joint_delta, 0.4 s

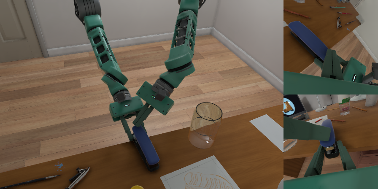R joints -6 -24 20 77 27 -2 154, 531 -178 726, 94 11 -33, 11 -99 -1, 38. L joints -30 -1 55 23 58 -47 150, 521 -190 772, 33 -72 -61, -77 -58 27, 0. Torso joints 443. Base. Camera 971 -309 1313, -72 23 -66, 29 96 1

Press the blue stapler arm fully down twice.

R498488523488489503510488 L502521450490524524452500 T499 B500500500
